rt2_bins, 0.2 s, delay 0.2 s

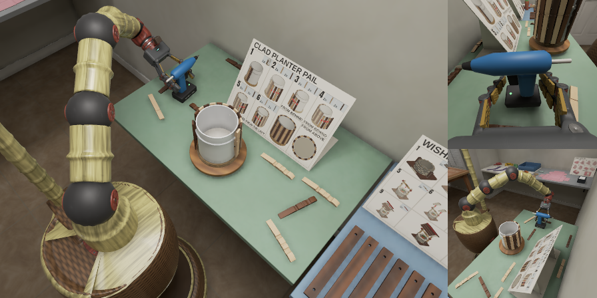R 588 296 81, 9 -86 -49, -100 -10 -1, 80. Base. Camera 23 -472 1001, 40 38 -83, 69 -72 0

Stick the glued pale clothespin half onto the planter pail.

0 126 147 138 128 128 128 100 128 128 128
